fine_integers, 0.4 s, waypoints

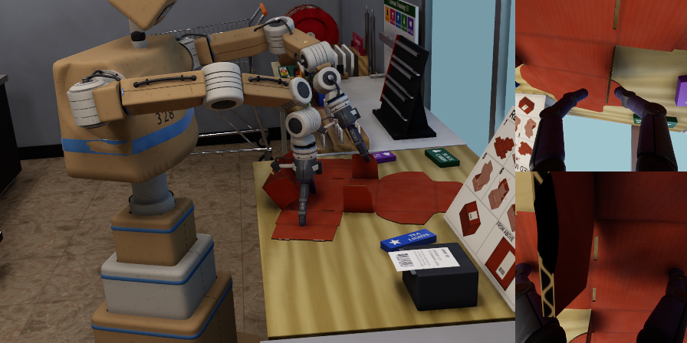R 464 -55 -4, 1 0 -100, -7 100 0, 126, tips 0 -102 126, 0 102 128. L 584 164 70, 47 -17 -87, -9 97 -24, 40, tips 0 29 146, 0 -28 146. Base. Camera 807 -1560 669, -28 90 -34, 96 27 -7
46408,-5509,-412,-1119,31314,62,12610,0,-10173,12610,0,10243,12835,58438,16367,7041,-2035,26400,-2941,3989,0,2859,14645,0,-2791,14631,0,0,0

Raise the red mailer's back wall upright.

46004,-5634,-1209,-1186,31210,-620,12610,0,-9874,12809,0,9613,13284,59037,16982,5876,-673,25821,163,3948,0,2819,14628,0,-2809,14636,-4,0,-3
